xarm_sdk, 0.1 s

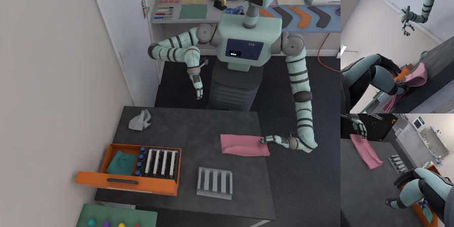R 425 -180 221, 0 0 -100, 88 47 0, 36, tips 13 15 104, 18 64 105, 4 64 105. L 518 204 37, 19 -76 -62, -15 60 -79, 32, tips 13 -15 105, 17 -59 105, 3 -60 105. Base. Camera 1116 -37 1010, -54 -25 -80, -32 94 -8
right.set_servo_cartesian([424.8, -180.1, 221.4, 179.9, 0.1, 117.8])
right.set_gripper_position(381)
right.move_thumb(12.7, 15.1, 104.4)
right.move_index(17.8, 63.7, 105.1)
right.move_middle(3.7, 64.0, 105.0)
left.set_servo_cartesian([518.0, 204.1, 36.9, -128.2, 0.0, -165.9])
left.set_gripper_position(335)
left.move_thumb(12.9, -15.0, 104.6)
left.move_index(17.4, -59.2, 105.3)
left.move_middle(3.4, -59.6, 105.2)
base.move(0.0, 0.0, 0.0)

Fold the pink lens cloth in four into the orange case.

right.set_gripper_position(378)
right.move_thumb(12.8, 15.0, 104.4)
right.move_index(17.8, 63.6, 105.2)
right.move_middle(3.7, 64.5, 105.1)
left.set_gripper_position(242)
left.move_thumb(12.9, -20.0, 104.6)
left.move_index(17.4, -54.2, 105.3)
left.move_middle(3.4, -54.5, 105.2)
base.move(0.1, 0.2, 0.0)
